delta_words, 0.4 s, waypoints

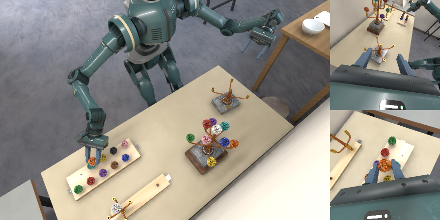R -339 825 260, -17 72 -67, -97 -1 24, 35. L 411 675 747, -56 49 -67, -77 -1 64, 70. Base. Camera 945, -2 85 53, 100 3 0

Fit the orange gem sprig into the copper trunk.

R right 135 up 18 away 58 ccw 18 close 12 L right 0 B500500500
